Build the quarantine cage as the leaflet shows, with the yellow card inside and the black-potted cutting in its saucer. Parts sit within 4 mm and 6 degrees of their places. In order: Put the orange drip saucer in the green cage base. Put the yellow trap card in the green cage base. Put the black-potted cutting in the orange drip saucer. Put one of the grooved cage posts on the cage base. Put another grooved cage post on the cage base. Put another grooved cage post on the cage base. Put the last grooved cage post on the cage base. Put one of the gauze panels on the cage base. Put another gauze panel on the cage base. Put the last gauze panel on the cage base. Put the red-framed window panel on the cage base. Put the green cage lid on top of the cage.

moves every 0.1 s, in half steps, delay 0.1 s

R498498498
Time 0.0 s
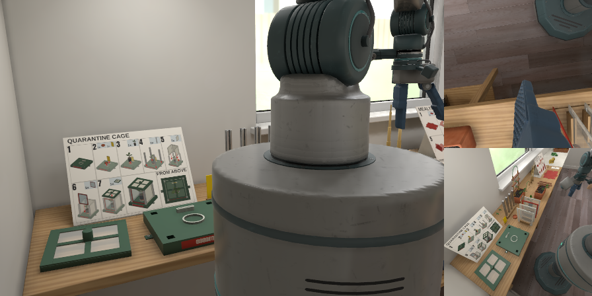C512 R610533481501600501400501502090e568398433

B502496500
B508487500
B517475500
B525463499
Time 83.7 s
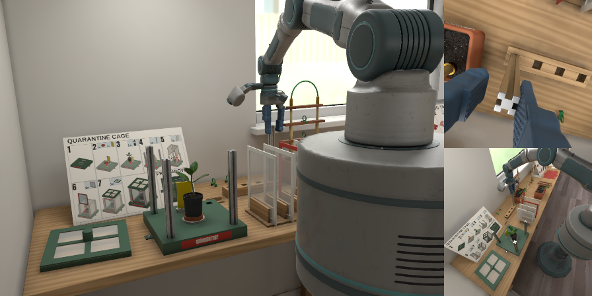C512 R542556603500600501408500460033e557455515

R502496498500500500467
hold
hold
R500498496
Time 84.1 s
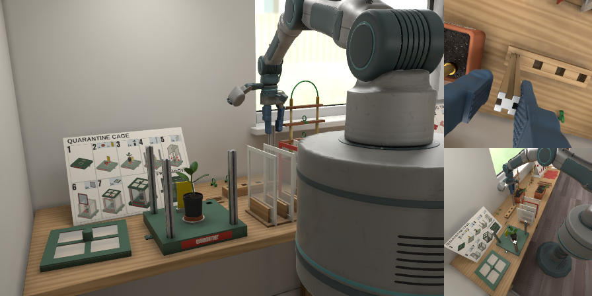C512 R542556603500600501408500460020e557455515

hold
hold
hold
hold
R502466496
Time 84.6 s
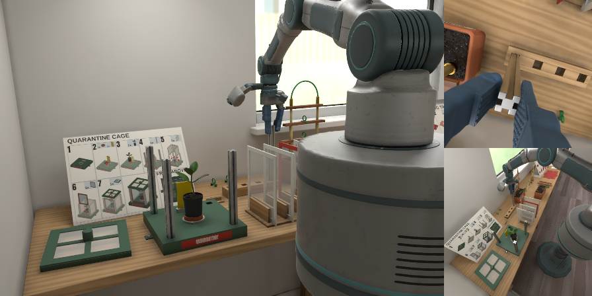C512 R542556603500600501408500460019e557455515

R501432494
R495400489
R483398478
R457426457500502500500
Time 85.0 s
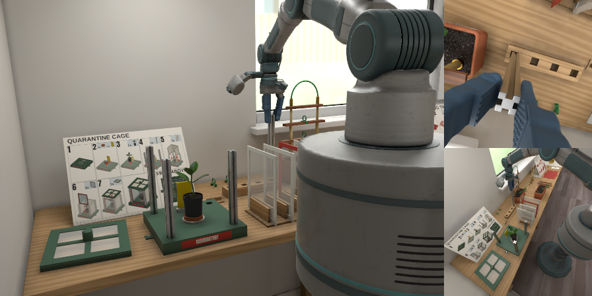C512 R541543602500600501408500460019e557449513

R431464435
R415494421
R413502421500502500500
R415506419
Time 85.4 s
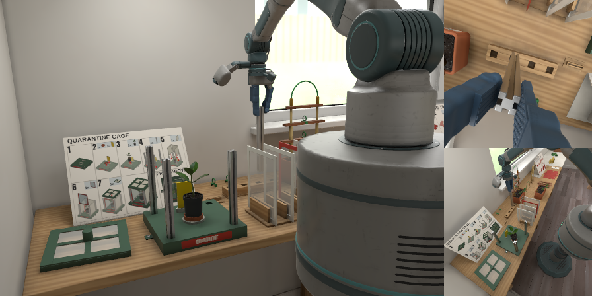C512 R527537590500600502408501461019e551435505

R417506420
R417506420
R417506420
R417506420
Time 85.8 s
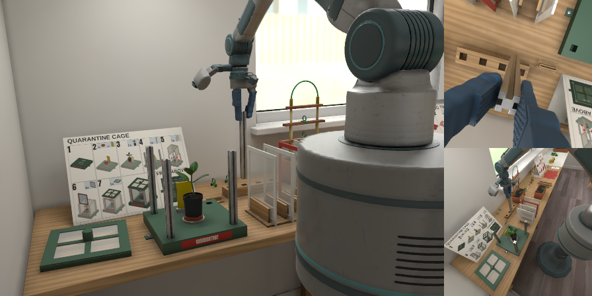C512 R510539574500600502408501462019e542427497

R417506420
R417506420498498500500
R417506422
R419510424500496502500
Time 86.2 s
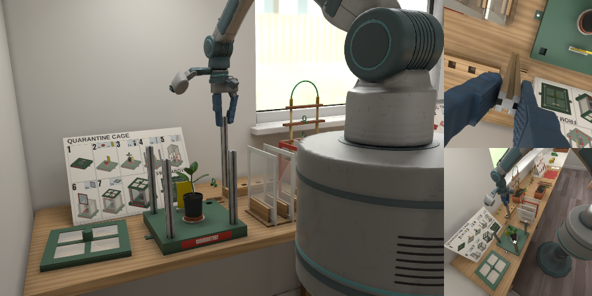C512 R492541557500600501408501461019e534423489

R428516431
R455528452
R482536480
R498528496
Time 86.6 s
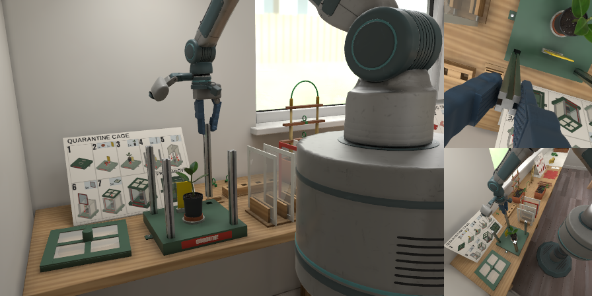C512 R480546546500600501408500460019e526422484

R502508500500500500500
hold
hold
hold
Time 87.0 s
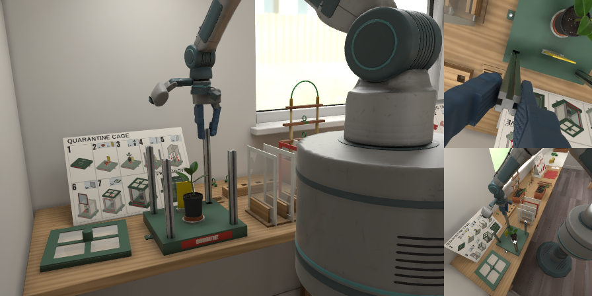C512 R480548546500600501408500460019e524424485

R502498496
R505498491
R505498489
R503498492
R502502496
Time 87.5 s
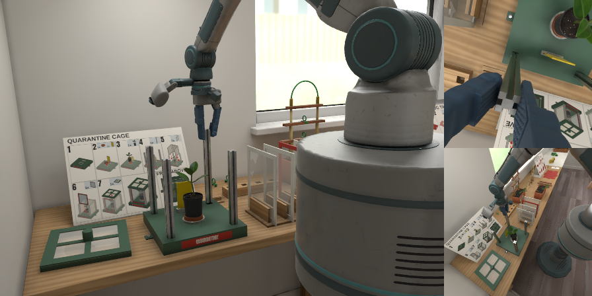C512 R480549545500600501408500460019e525424484

R502506498
R502508498
R502508498
R502508498
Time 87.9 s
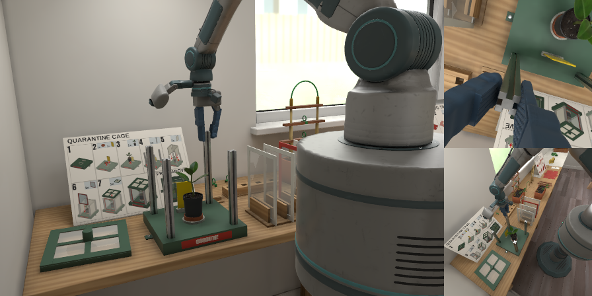C512 R480550545500600501408500460019e524425485

R502508498
R502508498
R500508498
R500508498
